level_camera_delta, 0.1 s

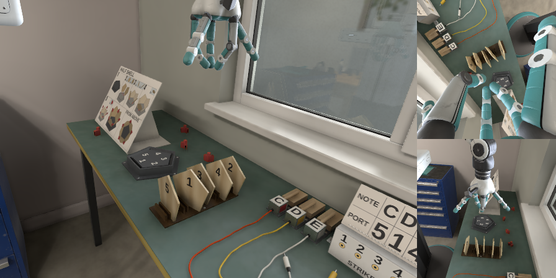R 15 71 597, 0 100 0, -74 0 68, 13, tips 0 -15 147, 113 -37 129, 8 12 147, -8 12 147, -113 -37 129. Base. Camera 486, 3 40 92, 100 -7 0

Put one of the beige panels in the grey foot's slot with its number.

R499500500500500500501i500500500m500500500r500500500l500500500 B527544476
